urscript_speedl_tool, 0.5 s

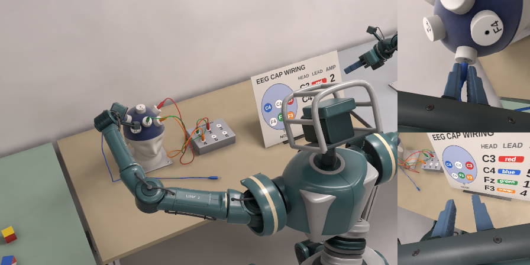R 518 991 1471, -64 71 27, 59 24 77, 27. L -322 1094 1351, 5 59 81, -45 73 -51, 11. Base. Camera 2116, -2 66 75, 100 3 0

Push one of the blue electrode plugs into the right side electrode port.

speedl(in_tool([0.000, 0.000, 0.000, 0.00, 0.00, 0.00]), a=5) # right
rq_move(192) # right
speedl(in_tool([-0.001, 0.000, -0.001, 0.00, 0.00, 0.00]), a=5) # left
rq_move(255) # left
set_base([0.000, 0.000, 0.000])
